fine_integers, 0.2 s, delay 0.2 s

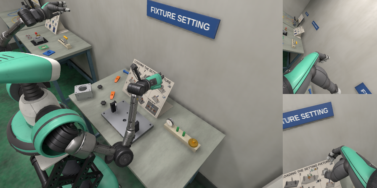R 566 -190 395, 55 63 -55, 82 -53 21, 35, tips 15 22 124, 24 71 125, 7 72 125, -10 40 66, -21 39 60. L 381 335 693, 96 -25 -10, -25 -97 -4, 96, tips 15 12 123, 21 -106 124, 4 -106 125, -13 -107 122, -28 -104 102. Base. Camera 8 -691 963, 50 53 -68, 73 -68 0
56554,-19035,39472,-21693,-13365,-13025,3477,1517,2153,12444,2386,7071,12538,658,7189,12540,-1008,4033,6650,-2128,3914,5954,38146,33519,69319,22052,-3231,20066,9600,1503,1197,12309,2112,-10565,12424,395,-10619,12530,-1256,-10690,12154,-2815,-10439,10221,0,0,0

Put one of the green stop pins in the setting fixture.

58086,-26201,32045,-24109,-14065,-9286,2948,1420,2258,12444,2387,6762,12540,653,6864,12544,-1029,4055,6636,-2103,3913,5954,38144,33505,69330,22056,-3223,20067,9600,1502,1195,12309,2112,-10563,12425,395,-10616,12531,-1257,-10692,12153,-2815,-10437,10222,5,14,1
